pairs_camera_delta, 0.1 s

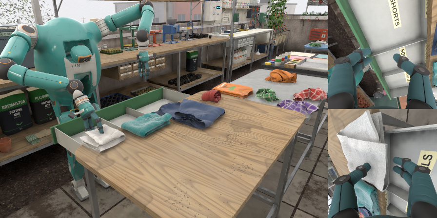R -295 108 1047, 46 89 -6, -59 35 73, 50, tips 0 -35 146, 12 32 147, -12 33 147. L -118 -207 1437, 2 92 39, 45 34 -83, 49, tips 0 34 146, 12 -33 147, -12 -32 147. Base. Camera 1317, -1 -92 -39

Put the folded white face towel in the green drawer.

R: position x=+2 y=-1 z=-2 grip=-9 thumb thumb_x=+0 thumb_y=+5 thumb_z=+0 index index_x=+0 index_y=-5 index_z=+0 middle middle_x=+0 middle_y=-6 middle_z=+0 | L: position x=+0 y=+0 z=+0 grip=+1 thumb thumb_x=+0 thumb_y=+0 thumb_z=+0 index index_x=+0 index_y=+0 index_z=+0 middle middle_x=+0 middle_y=+0 middle_z=+0 | base forward=+0 left=+0 turn_left=+0.0
